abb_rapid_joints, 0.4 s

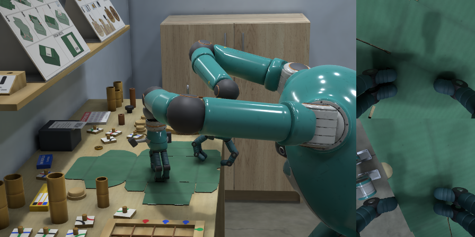R joints 131 49 -85 135 89 -85 129, 361 -46 3, 19 -5 -98, 95 -25 20, 47, tips 0 -33 130, 12 31 131, -12 31 131. L joints 127 52 -86 99 -80 82 4, 515 65 1, 0 0 -100, 35 -94 0, 47, tips 0 32 129, 12 -32 129, -12 -32 129. Torso joints 310. Base. Camera 285 1565 635, 11 -95 -29, -99 -10 -3
T_ROB_R: MoveAbsJ [131.2,48.9,-84.9,134.6,89.0,-84.9,129.0], vmax, fine, tool0;
T_ROB_R: g_MoveTo 46.9;
T_ROB_R: Set_thumb [0.0,-32.7,129.7];
T_ROB_R: Set_index [11.5,31.4,130.8];
T_ROB_R: Set_middle [-11.5,31.4,130.8];
T_ROB_L: MoveAbsJ [126.7,52.5,-86.4,98.9,-80.2,82.2,3.8], vmax, fine, tool0;
T_ROB_L: g_MoveTo 46.7;
T_ROB_L: Set_thumb [0.0,32.2,128.6];
T_ROB_L: Set_index [11.5,-31.6,129.4];
T_ROB_L: Set_middle [-11.5,-31.7,129.3];
Set_torso [309.8];
Set_base [0.0,0.0,0.0];

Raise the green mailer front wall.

T_ROB_R: MoveAbsJ [131.7,49.3,-84.3,133.8,90.0,-85.2,127.9], vmax, fine, tool0;
T_ROB_R: Set_thumb [0.0,-32.5,130.1];
T_ROB_R: Set_index [11.5,31.6,130.3];
T_ROB_R: Set_middle [-11.5,31.6,130.3];
T_ROB_L: MoveAbsJ [125.8,52.3,-86.9,98.9,-80.8,81.2,3.6], vmax, fine, tool0;
T_ROB_L: g_MoveTo 48.0;
T_ROB_L: Set_thumb [0.0,33.2,130.6];
T_ROB_L: Set_index [11.5,-31.4,131.6];
T_ROB_L: Set_middle [-11.5,-31.4,131.5];
Set_base [0.0,-0.1,0.0];
